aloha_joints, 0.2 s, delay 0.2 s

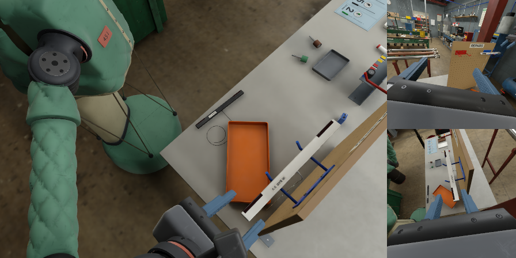R joints 60 75 -7 98 -68 99 -19, 625 -605 569, 49 56 -66, 75 -66 0, 45. L joints 69 23 -26 102 -102 60 -9, 839 22 587, 45 -89 -7, -89 -45 -10, 110. Torso joints 603. Camera 603 -654 981, -14 39 -91, 99 12 -10
[1.196, 0.396, -0.446, 1.785, -1.778, 1.052, -0.157, 1.00, 1.047, 1.300, -0.122, 1.705, -1.193, 1.736, -0.333, 0.41, 0.603]

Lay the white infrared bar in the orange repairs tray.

[1.196, 0.395, -0.446, 1.785, -1.778, 1.052, -0.157, 1.00, 0.999, 1.307, -0.107, 1.718, -1.187, 1.709, -0.349, 0.41, 0.603]
